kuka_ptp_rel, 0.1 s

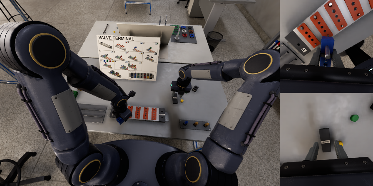R joints 8 48 12 96 -42 45 32, 497 -192 46, 0 0 -100, 0 -100 0, 43. L joints -28 32 -11 135 -33 24 9, 300 125 77, -1 0 -100, -64 -77 0, 30. Torso joints 556. Base. Head 6 57. Camera 43 6 736, 54 5 -84, 10 -100 0

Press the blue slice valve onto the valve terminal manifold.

L: PTP_REL {A1 0.15, A2 0.33, A3 -1.70, A4 -1.91, A5 3.14, A6 0.74, A7 4.73}
L: GRIP(0.0)
